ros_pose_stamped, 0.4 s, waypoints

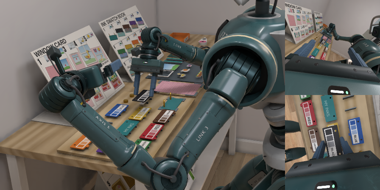R 436 -82 91, 0 45 -89, 100 1 1, 48. L 390 317 311, 8 -99 -7, -94 -10 33, 110. Base. Camera -123 1216 652, 37 -85 -37, -92 -38 -5
right_pose: {position: {x: 0.4357, y: -0.0823, z: 0.0913}, orientation: {x: -0.683, y: -0.693, z: -0.166, w: 0.162}}
right_gripper: {position: 0.0482}
left_pose: {position: {x: 0.3902, y: 0.3169, z: 0.3110}, orientation: {x: 0.613, y: -0.400, z: 0.415, w: 0.540}}
left_gripper: {position: 0.1100}
base: {forward: 0.0000, left: 0.0000, turn_left: 0.000}

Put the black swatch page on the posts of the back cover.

right_pose: {position: {x: 0.3755, y: -0.1716, z: 0.0814}, orientation: {x: -0.683, y: -0.693, z: -0.163, w: 0.164}}
right_gripper: {position: 0.0421}
left_pose: {position: {x: 0.3902, y: 0.3168, z: 0.3109}, orientation: {x: 0.614, y: -0.400, z: 0.415, w: 0.540}}
base: {forward: -0.0001, left: 0.0001, turn_left: 0.000}
